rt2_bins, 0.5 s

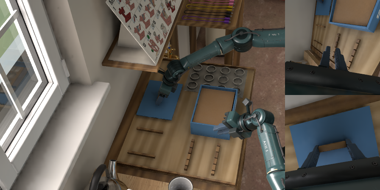R 716 -187 39, 40 -8 -91, -20 -98 0, 69. L 461 106 163, 70 -28 -66, -66 13 -74, 14. Base. Camera 513 1111 1428, 15 -68 -72, -99 -10 -11

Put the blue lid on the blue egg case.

0 128 128 139 128 128 128 120 131 134 129 128 128 128 223 128 128 128
